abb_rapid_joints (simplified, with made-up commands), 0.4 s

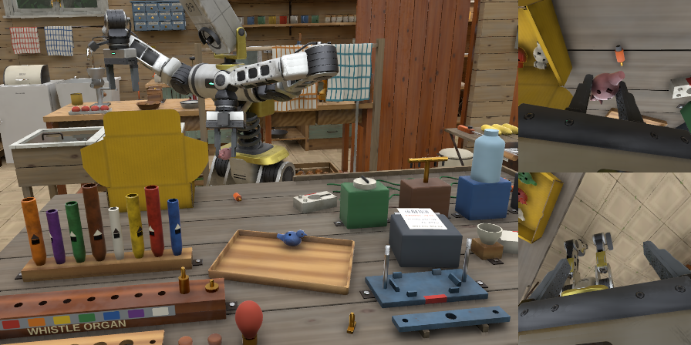R joints 145 50 -113 111 -52 98 -123, 345 -209 316, 0 0 -100, 0 -100 0, 110. L joints 119 54 -113 141 -94 84 -68, 326 203 140, 25 13 -96, -46 89 0, 35. Torso joints 377. Base. Camera 1270 1005 469, -77 -56 -30, -58 81 -2
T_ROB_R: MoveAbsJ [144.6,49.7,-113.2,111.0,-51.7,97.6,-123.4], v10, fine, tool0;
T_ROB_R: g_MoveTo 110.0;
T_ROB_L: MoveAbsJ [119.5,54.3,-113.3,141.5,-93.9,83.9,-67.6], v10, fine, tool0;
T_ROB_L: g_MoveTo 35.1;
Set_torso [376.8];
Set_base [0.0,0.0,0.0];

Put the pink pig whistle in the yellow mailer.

T_ROB_R: MoveAbsJ [144.5,49.8,-113.3,111.1,-51.8,97.4,-123.3], v10, fine, tool0;
T_ROB_L: MoveAbsJ [115.5,33.8,-108.8,130.7,-89.3,82.7,-52.7], v300, fine, tool0;
T_ROB_L: g_MoveTo 30.2;
